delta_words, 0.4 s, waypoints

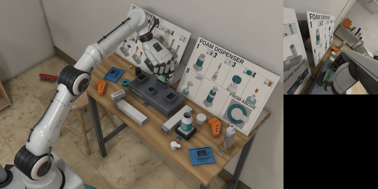R 66 1035 1134, -1 100 -1, 72 0 -70, 31, tips 22 31 176, 22 102 178, 9 64 89, -14 61 79, -31 60 72. Base. Camera 1966, -2 72 69, 100 3 0

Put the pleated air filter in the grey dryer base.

R down 10 tipaway 0 close 15t502523495i502478495m500500500r500500500l501499501 B500500500
